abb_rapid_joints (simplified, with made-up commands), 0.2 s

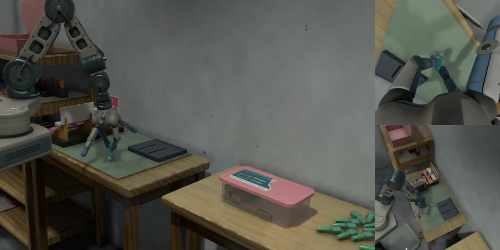R joints -30 81 24 137 -6 11 -124, 422 -134 75, 17 -5 -98, 26 97 0, 10, tips 0 -13 158, 124 0 138, 0 16 158, -124 0 138. Torso joints 584. Camera -843 -1136 635, 85 45 -28, 48 -88 4
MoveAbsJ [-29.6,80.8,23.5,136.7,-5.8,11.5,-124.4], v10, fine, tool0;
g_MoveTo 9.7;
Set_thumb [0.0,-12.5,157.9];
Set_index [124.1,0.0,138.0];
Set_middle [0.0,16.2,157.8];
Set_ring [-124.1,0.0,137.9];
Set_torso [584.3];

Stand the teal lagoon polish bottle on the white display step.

MoveAbsJ [-29.6,80.8,23.6,136.7,-5.8,11.5,-124.4], v10, fine, tool0;
g_MoveTo 0.0;
Set_thumb [0.0,-3.3,152.3];
Set_index [118.1,0.0,143.1];
Set_middle [0.0,0.5,148.8];
Set_ring [-117.1,0.0,143.9];
